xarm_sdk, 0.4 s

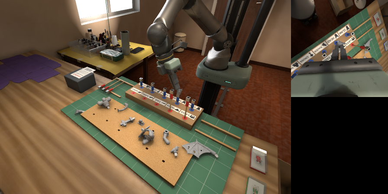R 600 -55 131, -5 44 -90, 52 78 35, 5. Base. Camera 1122 138 491, -66 -44 -61, -56 83 0
arm.set_servo_cartesian([599.8, -55.2, 131.0, 158.8, -15.5, 152.3])
arm.set_gripper_position(40)
base.move(0.0, 0.0, 0.0)

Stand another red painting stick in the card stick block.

arm.set_servo_cartesian([599.6, -54.6, 130.5, 158.9, -15.6, 152.3])
arm.set_gripper_position(118)
base.move(-0.2, 0.0, 0.0)
